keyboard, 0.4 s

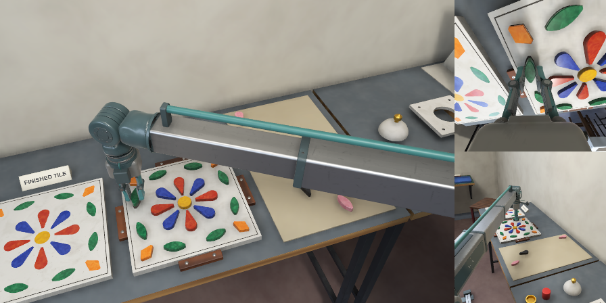R -261 735 608, 0 100 0, 100 0 7, 20. Base. Camera 780, -3 70 71, 100 4 0

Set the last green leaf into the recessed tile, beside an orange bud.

> f9 x8
